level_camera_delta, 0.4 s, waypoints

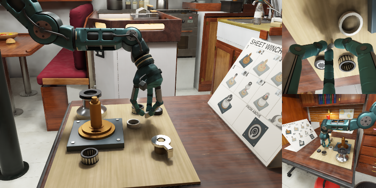R 22 366 793, 0 100 0, -75 1 66, 13, tips 0 -13 152, 18 10 152, -9 5 153. Base. Camera 417, 0 36 93, 100 1 0

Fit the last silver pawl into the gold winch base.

R500479500500500500487t500502499i500499500m504498498 B500500500
